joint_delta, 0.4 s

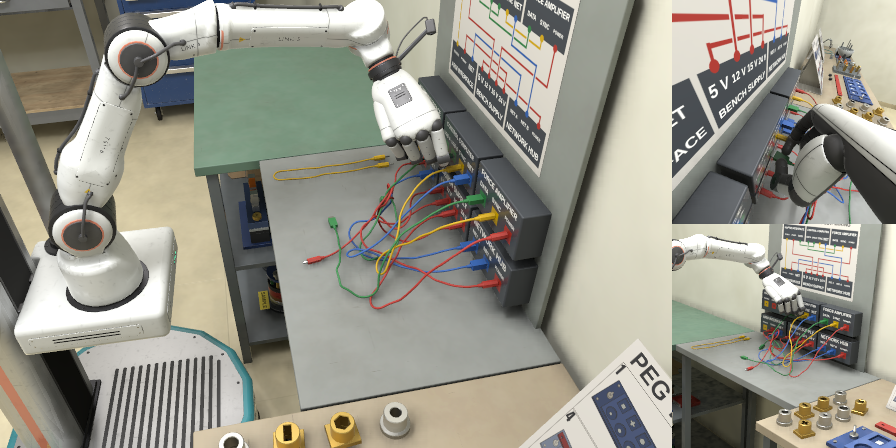R joints -10 23 75 -64 82 94, 767 -22 164, 41 5 -91, 2 -100 -5, 1, tips 27 50 155, 26 81 156, 9 65 89, -15 62 79, -31 60 72. Torso joints 320. Base. Camera 428 -953 775, 11 78 -62, 99 -16 -3

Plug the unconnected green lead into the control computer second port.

R503500500504497497499t502526485i505478487m500500500r500500499l501500500 B500500500
